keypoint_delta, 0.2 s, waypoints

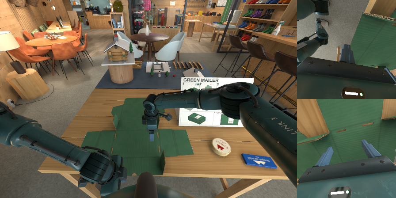R 15 538 381, 1 100 0, 2 0 -100, 90. L -104 541 157, 19 97 14, -4 -14 99, 0. Base. Head -1 39. Camera 589, 0 63 78, 100 0 0

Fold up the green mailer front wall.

R502516500499499501499500501 L503516502500499506500500497 B500500500
